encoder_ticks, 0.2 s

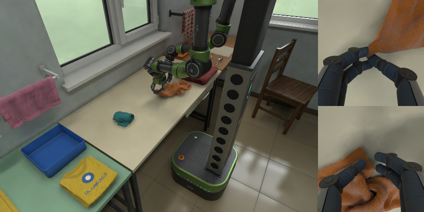R joints -12 -1 74 40 -63 96, 435 -88 185, 0 -4 -100, -17 -98 4, 14, tips 0 -17 146, 12 14 147, -12 14 147. L joints -8 -10 91 28 -95 45, 378 132 222, 22 0 -98, -73 -67 -16, 0, tips 0 3 141, 12 -8 145, -12 -2 143. Torso joints 792. Base. Camera -282 1031 979, 46 -64 -62, -82 -57 -3
1912,2038,2892,2498,1331,3146,14,0,-17,146,12,14,147,-12,14,147,1960,1932,3078,2366,964,2563,0,0,3,141,12,-8,145,-12,-2,143,792,0,0,2048

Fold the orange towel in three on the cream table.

1922,2051,2891,2505,1248,3053,20,0,-19,146,12,18,147,-12,18,147,1960,1932,3078,2366,964,2563,0,0,-14,131,12,9,136,-12,9,137,792,0,0,2048
